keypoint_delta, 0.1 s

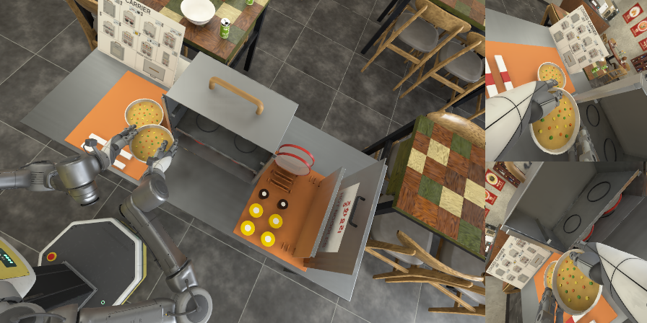R -195 829 344, -67 29 68, 70 55 45, 39, tips 30 105 101, 29 155 105, 5 165 111, -19 157 104. L -198 830 346, 93 29 24, 37 -55 -75, 40, tips 30 -104 101, 29 -155 104, 5 -166 110, -19 -157 105. Base. Camera 1077, 16 93 33, 99 -17 0

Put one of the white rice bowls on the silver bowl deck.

R541496479519498523517494511t500500500i500500500m498498502r502495506 L554496499498498469514494466t500500500m500502503r501505506 B500500500
